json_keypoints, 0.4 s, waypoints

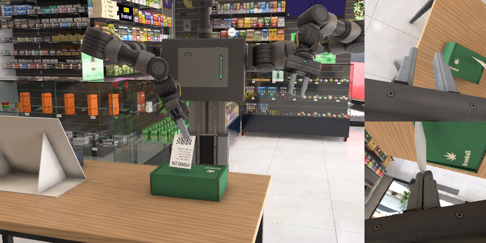R 499 -18 197, 50 43 -75, -86 12 -50, 0. L 498 343 346, 48 -23 -85, 2 -96 27, 26. Base. Camera 1813 176 494, -97 -15 -18, -15 99 -1
{"right": {"points": [438.9, -70.1, 287.4, 507.6, -19.3, 202.4, 490.2, -16.9, 192.3]}, "left": {"points": [440.3, 370.2, 447.6, 498.2, 321.2, 351.8, 497.2, 365.1, 339.6]}, "base": [0.0, 0.0, 0.000]}

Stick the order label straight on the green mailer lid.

{"right": {"points": [433.1, -70.4, 256.1, 501.7, -19.4, 171.2, 484.4, -17.0, 161.1]}, "left": {"points": [440.5, 368.9, 447.9, 498.4, 320.0, 352.2, 497.4, 363.9, 340.0]}}
